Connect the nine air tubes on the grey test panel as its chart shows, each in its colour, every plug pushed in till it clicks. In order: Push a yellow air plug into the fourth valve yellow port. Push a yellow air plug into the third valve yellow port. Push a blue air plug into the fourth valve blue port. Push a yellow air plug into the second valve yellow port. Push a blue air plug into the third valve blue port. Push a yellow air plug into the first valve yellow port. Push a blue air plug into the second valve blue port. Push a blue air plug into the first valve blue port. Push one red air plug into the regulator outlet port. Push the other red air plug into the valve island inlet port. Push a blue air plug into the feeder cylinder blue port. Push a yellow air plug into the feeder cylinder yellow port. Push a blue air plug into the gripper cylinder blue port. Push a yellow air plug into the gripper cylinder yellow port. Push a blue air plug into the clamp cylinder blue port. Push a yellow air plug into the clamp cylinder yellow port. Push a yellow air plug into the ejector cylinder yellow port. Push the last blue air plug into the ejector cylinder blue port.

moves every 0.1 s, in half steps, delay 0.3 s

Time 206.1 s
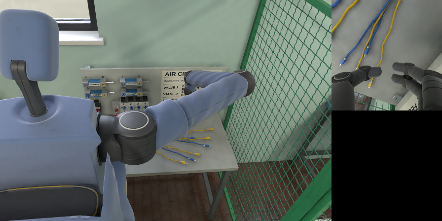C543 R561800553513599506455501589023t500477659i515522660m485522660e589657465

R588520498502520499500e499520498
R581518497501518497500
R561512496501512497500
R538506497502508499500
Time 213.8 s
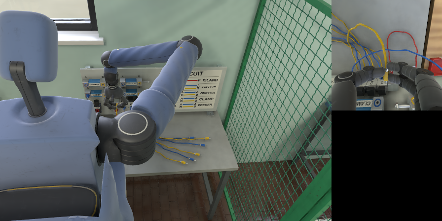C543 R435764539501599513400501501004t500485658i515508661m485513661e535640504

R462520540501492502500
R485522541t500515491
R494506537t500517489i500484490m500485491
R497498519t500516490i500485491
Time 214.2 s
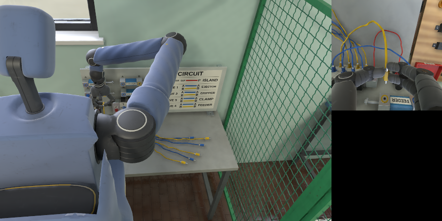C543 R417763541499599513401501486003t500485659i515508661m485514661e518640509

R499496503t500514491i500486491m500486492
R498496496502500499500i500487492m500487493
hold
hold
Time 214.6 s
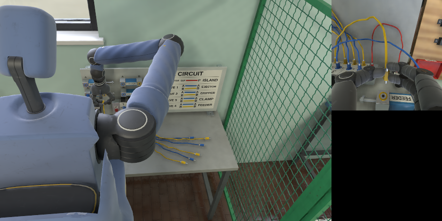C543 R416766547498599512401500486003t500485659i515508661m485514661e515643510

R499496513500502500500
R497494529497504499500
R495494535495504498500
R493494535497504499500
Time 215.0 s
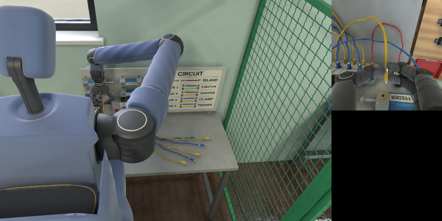C543 R416765548499599513401500486003t500485659i515508662m485514661e514643510

R495494530497504499500
R497494523
R497494519
R497496514
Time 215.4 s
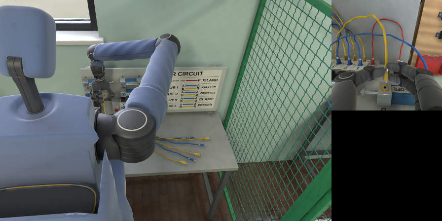C543 R415765556500599510401501489003t500485659i515508662m485514661e511643510

R499498507
Rt500516490i500485491m500485492
R498496501t500517489i500484490m500484491
Rt500519487i500482488m500482489
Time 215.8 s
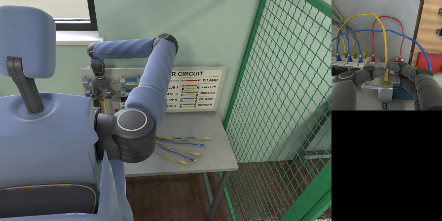C543 R415765560500600509401501489003t500485659i515508662m485514661e508643511

R497496503
R498496510
R495496515
R497496519
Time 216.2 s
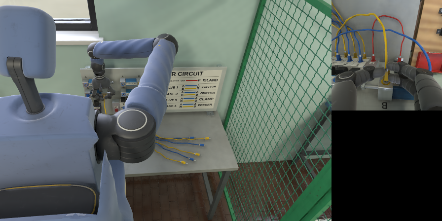C543 R415764560500600509401501489003t500485659i515508661m485514661e508643511

R496496521
R496496517
hold
hold
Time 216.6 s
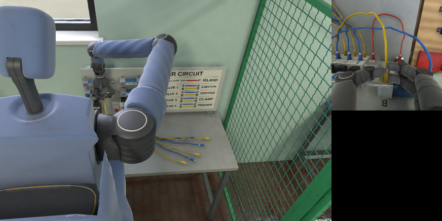C543 R415765562500600509401501489003t500485659i515508661m485513661e507643511

R500494506t500517489i500485490m500485491
R499494498t500507494i500496494m500494495e503494501
Rt500496498i500509498m500505498e499494503
R499494498t500492500i500513499m500509499
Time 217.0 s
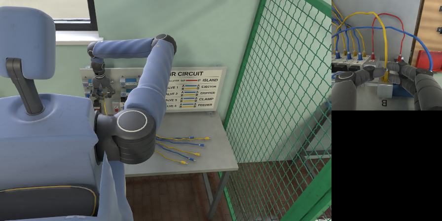C543 R415765562500600509401501489003t500485659i515508661m485513661e506644511

Rt500491501i500512499m500509500
R498494494t500494501i500507500m500508501
Rt500498500m500506501
Rm500503500
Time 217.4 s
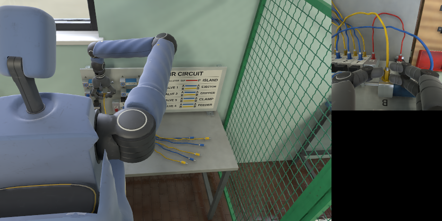C543 R415765562500600509401501489015t500480658i515518660m485518659e507643511

R498496496m500499500
R499482487m500497500
R502466478
R510456468500504500500
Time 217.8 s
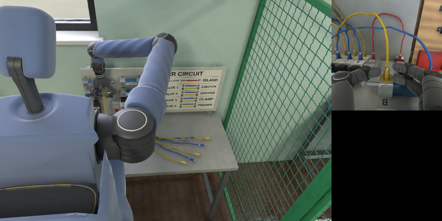C543 R415764562500600510401501489024t500476658i515522660m485525660e507642511

R522458460500510500500e534476492
R548476458500520500500e543462489
R570500455499528498500e558474484
R585516454499534498500e574504480
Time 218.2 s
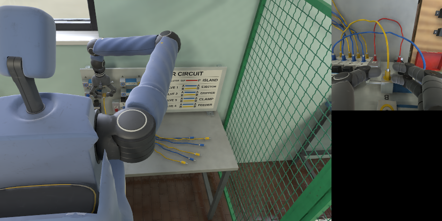C543 R417757557500600510400501492023t500476658i515522660m485522660e511639510

R587524453500536500500e577518477
R587532453500536500500e576524475
R584532456499536498500
R583532455499538498500
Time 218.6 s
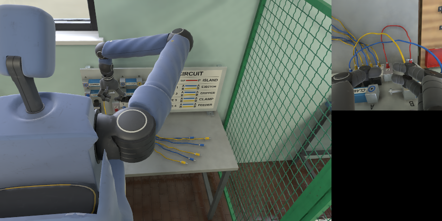C543 R433758548502599510401501514023t500476658i515522660m485522660e524634507

R584538452499538498500
R584534456500536500500e572526465
R584534456500536500500e571522462
R585534454499536498500e566522461
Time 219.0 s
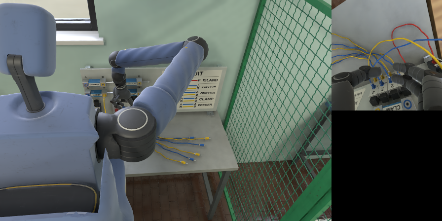C543 R453766538505599510409501542023t500476658i515522660m485522660e541639501

R583532455499536498500
R584532456501536497500
R586534456501536497500
R586536456499536498500e567524448
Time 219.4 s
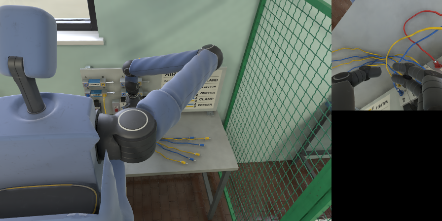C543 R473775529508599508425500566023t500476658i515522660m485522660e557644493

R583532455500536500500e561514449
R583532455502536499500
R582532457501536497500
R582534457499536498500
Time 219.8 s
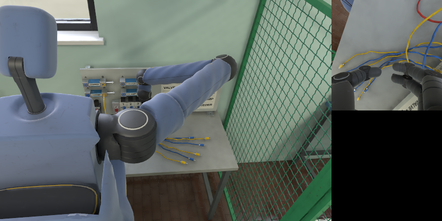C543 R493783520510599506446501584023t500476658i515522660m485522660e572650482

R584534456499536498500
R585534454499536498500
R586532456502536499500
R584534456502536499500
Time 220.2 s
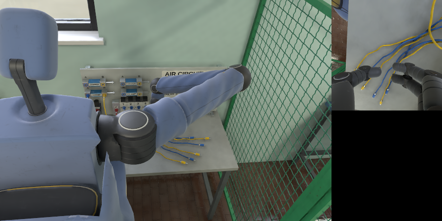C543 R512791511512599503472501596023t500476658i515522660m485522660e585654470

R584532456501536497500
R586534456499536498500
R584534456500536500500
R578530459502534499500e531500444
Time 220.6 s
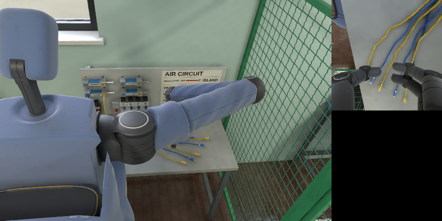C543 R532800501513599500500500600023t500476658i515522660m485522660e597657455

R571526462501530497500
R553518471499522498500
R534512482500516500500
R516504491
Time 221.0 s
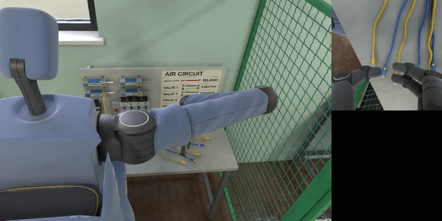C543 R550807493513599496527500596023t500476658i515522660m485522660e606659442

hold
hold
hold
R497510499
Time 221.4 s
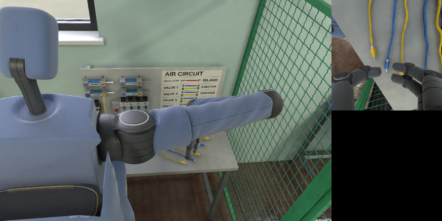C543 R557810489513599495536500593023t500476658i515522660m485522660e609659436

R497522499
R499530498
R499532498502498499500
R497530499
R498524496
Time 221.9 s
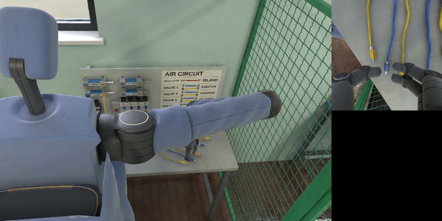C543 R557814490513599495536500593023t500476658i515522660m485522660e608660437

R498520496
R497518499
hold
R498502496
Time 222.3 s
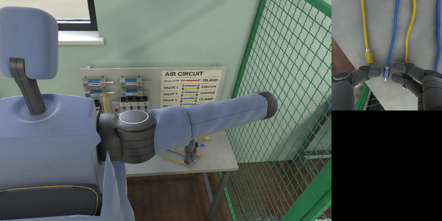C543 R557821489513599495536500593023t500476658i515522660m485522660e607663439

Ri500501502
hold
Rt500501501
Ri500501503
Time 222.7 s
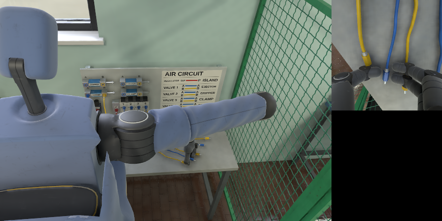C543 R557823490513599496535499594022t500476658i515521658m485521660e606665440

hold
Rm500501501
Rt500505500i500497502m500496501
R498500496i500496501m500495500e494498511
Rt500505500m500495500e494498511
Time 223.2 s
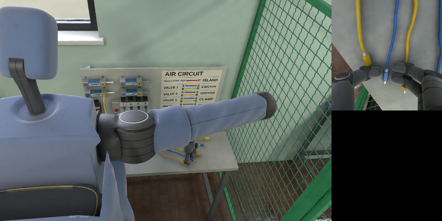C543 R557823490513599496536499593021t500477659i515521659m485521660e606665439

Rt500504500i500496501m500494500
Ri500496501m500495500
Rt500499500i500496501m500495500
Rt500498499i500496501m500500499
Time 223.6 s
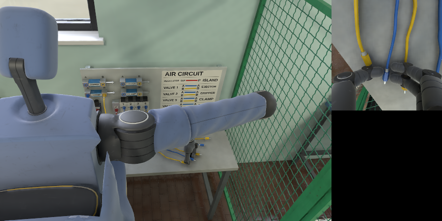C543 R557823490513599496536499593013t500482659i515518659m485517660e606664440

R500500494i500496501
Ri500496501
Ri500496501
Ri500496500
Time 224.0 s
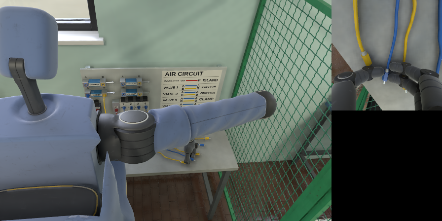C543 R557823490513599496536499593009t500482659i515514659m485514661e606664440

Ri500495500
hold
Ri500495500
hold
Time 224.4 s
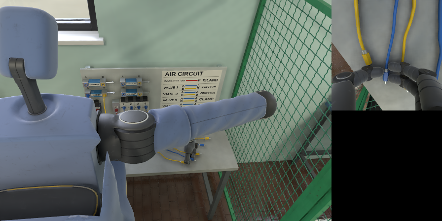C543 R557823490513599496536499593009t500481658i515511660m485514660e606664440

Ri500495500
Rt500504498i500498499m500498499
Rt500505498
Rt500505498i500498498m500497499
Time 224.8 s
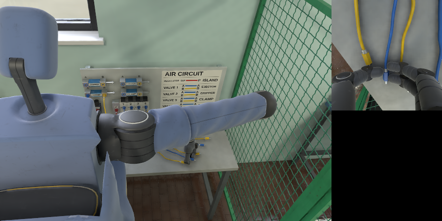C543 R557823490513599496536499593008t500481659i515509660m485515660e606664440

R498498496i500497499
R498484496t500505498m500496498
R498466496i500495498
R499442498t500506498m500495498
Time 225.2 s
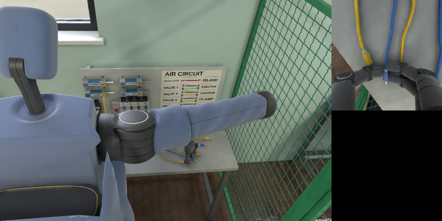C543 R557823490513599496536499593006t500483658i515509660m485515660e606664440

R499426498t500506497i500494497
R497420497m500494497
R495418498t500507497i500493497m500493497
R490420502497498499500e507472491
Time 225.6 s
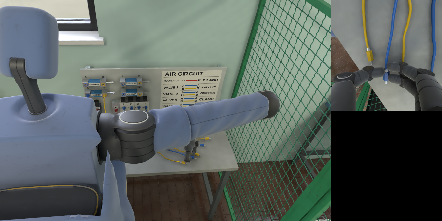C543 R557816490513599496535499594005t500484658i515509660m485514660e608661437

R481422506497494499500i500492496m500493497
R459426511499486498500t500508496m500492496
R439434515499478498500t500509496i500491495
R420448522497472499500m500491496
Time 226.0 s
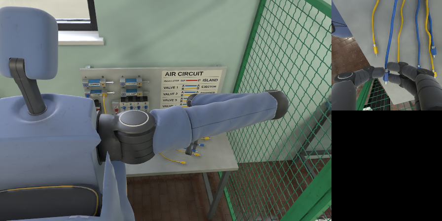C543 R556798490513599496535499594004t500484658i515509661m485514660e612654432

R407460526497468499500t500510495e462494574
R399466527497466499500i500490494m500490495e456494581
R399468527500464500500t500511494m500489494e454496576
R399468527500464500500i500489494e448492578
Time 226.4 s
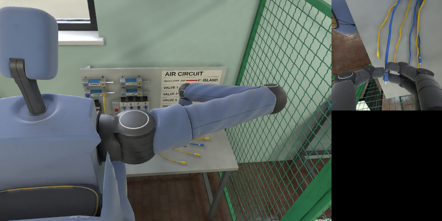C543 R544784493514599498520499598004t500485658i515508661m485514661e609652438

R399468527498464501500t500512494e440472586
R400470526498464501500t500512493i500488493m500488493e433468584
R400468526500466500500e429456584
R400468526500466500500t500513492m500487493e425458579
